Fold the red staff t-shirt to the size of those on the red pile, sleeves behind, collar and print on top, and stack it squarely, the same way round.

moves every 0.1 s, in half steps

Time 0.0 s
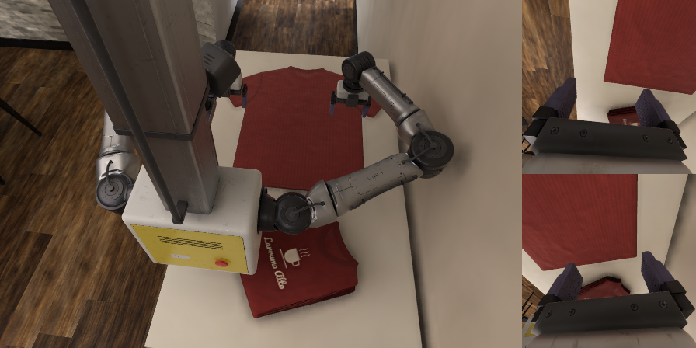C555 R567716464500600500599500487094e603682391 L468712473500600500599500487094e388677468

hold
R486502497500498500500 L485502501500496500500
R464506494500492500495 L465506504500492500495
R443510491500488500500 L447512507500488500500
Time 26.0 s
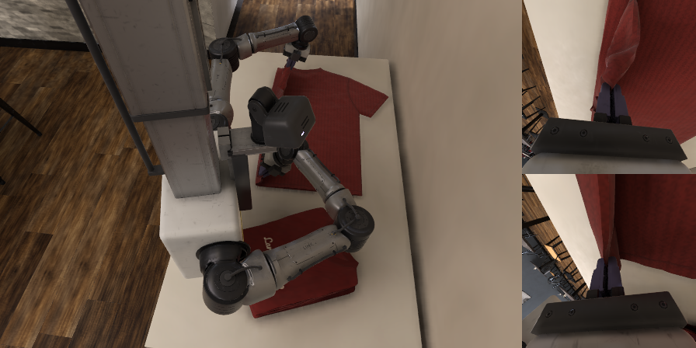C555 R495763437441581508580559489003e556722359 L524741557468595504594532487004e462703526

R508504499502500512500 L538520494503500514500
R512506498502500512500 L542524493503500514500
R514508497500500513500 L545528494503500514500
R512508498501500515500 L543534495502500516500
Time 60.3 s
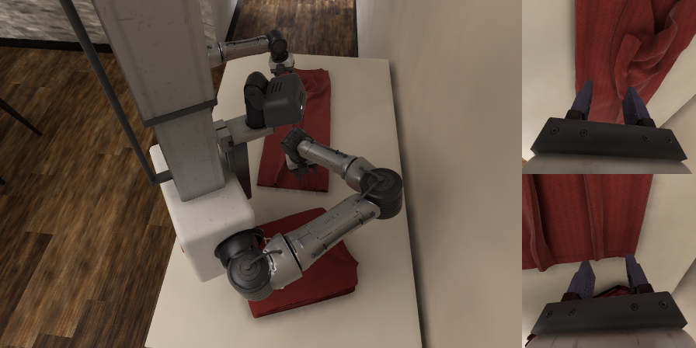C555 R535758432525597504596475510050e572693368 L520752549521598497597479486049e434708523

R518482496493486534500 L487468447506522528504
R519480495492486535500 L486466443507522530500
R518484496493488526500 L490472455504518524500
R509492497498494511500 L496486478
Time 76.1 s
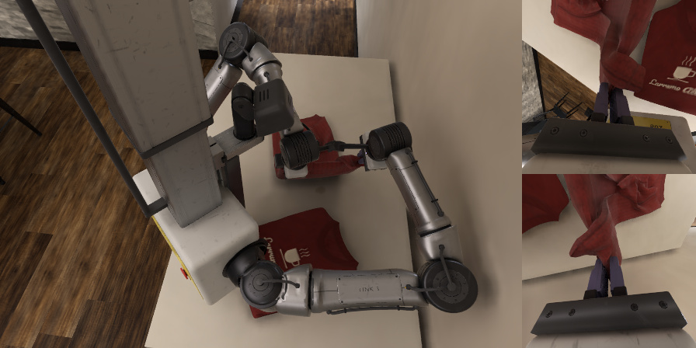C555 R568701404495591542489458590008e590685309 L515701398494591542512542410008e486643452

hold
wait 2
R500500513496500499500 L498500513497500499500
R500500523493500498500 L500500528493502498500
R500502534491502499500e497482539 L497502539491502499500
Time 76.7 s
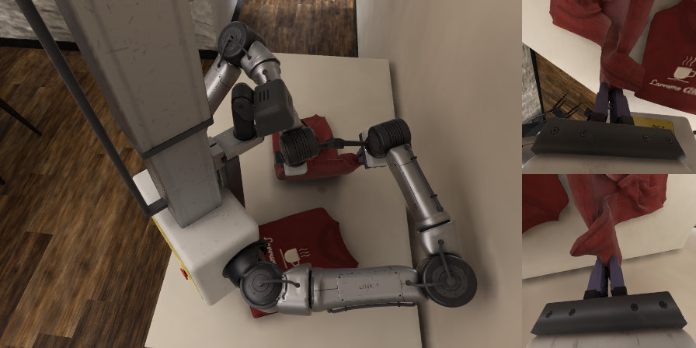C555 R568701405495592540489460591008e590684313 L515701399495591540512541409008e484644455

R499504537491502499500 L498504541491502499500
R499504537489502498500 L498506541489502498500
R499506539487504498500 L497508544487504498500
R497506544487504498500 L496508548487504498500
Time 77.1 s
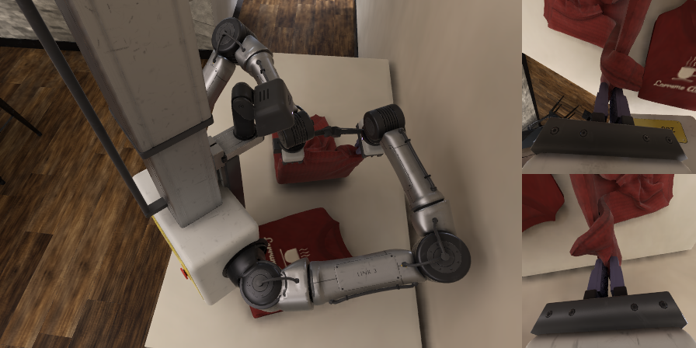C555 R568702413496594533490467594008e589680323 L515702408497594533510533406008e478649467

R498510546487502498500 L497510550487504498500
R498512546487502498500 L497512550487502498500
R498514548487502498500 L497514550487500498500
R497518550487500498500 L496518553487500498500
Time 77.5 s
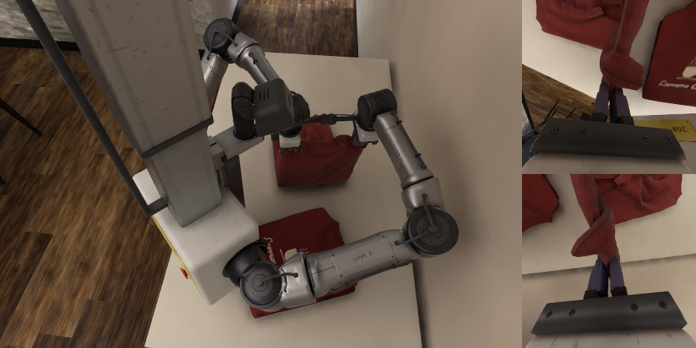C555 R568704423498597523492477597008e586679337 L514704419498597523508523403008e470656479

R496522553487500498500 L496522553487500498500
R494526553487500498500e475494567 L496526553485500499500
R495530551486500497500e473498567 L497530550485500499500
R496530548487500498500e474506563 L496532548487500498500
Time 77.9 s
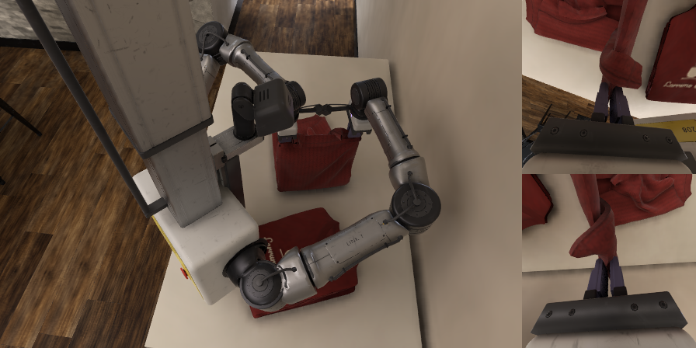C555 R567710436499599511492489599008e581679351 L513710432499599511508511401008e461666489

R496532546487500498500 L495532544489500500500
R496534542489500498500 L496532542489500500500
R497536539491500499500 L497534539491500499500
R499536537491500499500 L499536537491500499500
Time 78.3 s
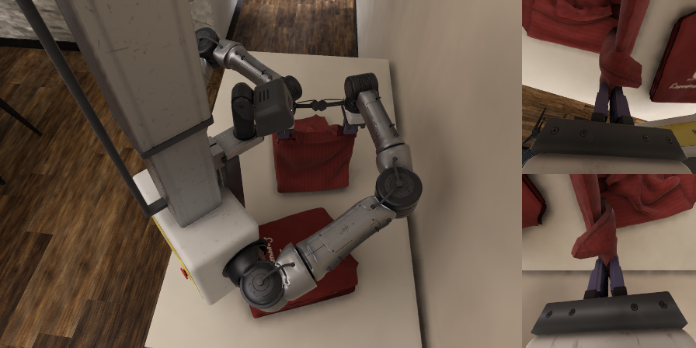C555 R566717445500600502492497600008e576682363 L512717441500600503508503400008e453675496

R498536535491500499500 L498536535491500499500e468530518
R496536536493500498500 L499536537491500499500e468528516
R496534536493500498500 L496534536491500499500
R497532533493500498500 L497532533493500498500
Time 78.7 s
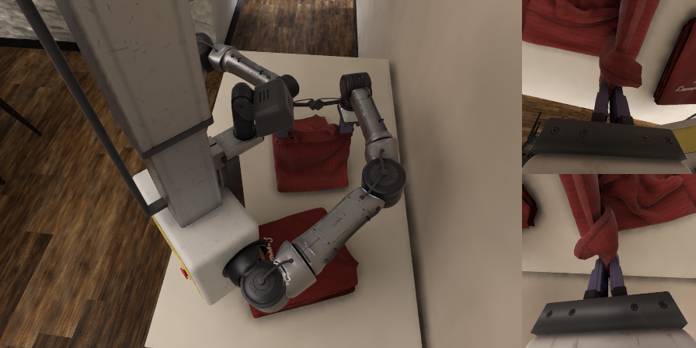C555 R565725453500600496492504600008e570686373 L512725449500600496508496400008e446682499

R498530530493500498500 L496530531494500500500
R498528530493500498500 L498528530494500500500
R498528529494500500500 L498528530493500498500
R497526527494500500500 L499526526493500498500
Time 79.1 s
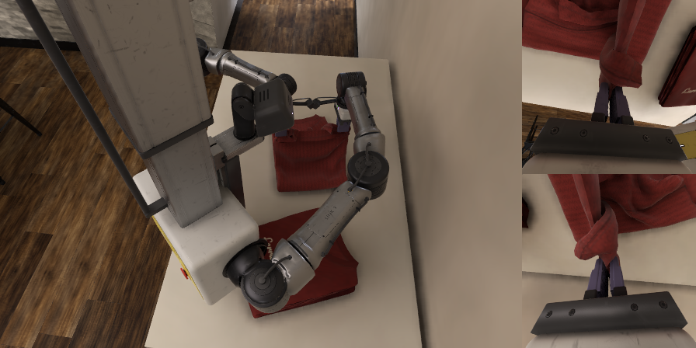C555 R565732459501600491492509599008e563690382 L511731455501600491508491401008e441688502

R498524524494500500500 L497524522494500500500
R497522522493500498500 L499520522494500500500
R499518520 L499518520
L498510511497500499500
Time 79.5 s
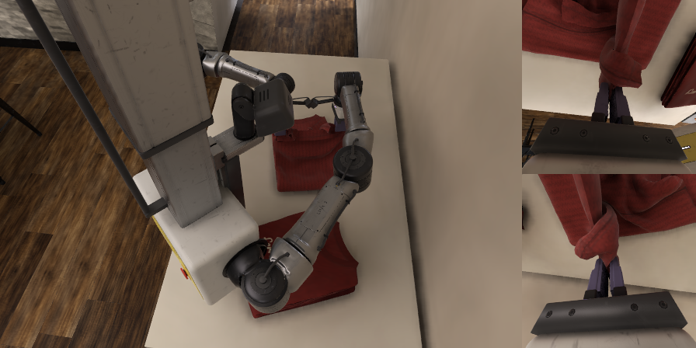C555 R564736464501599487492513599008e556694389 L511736460501599487508487401008e437692503

hold
R502500499
R502500499498500501500
hold
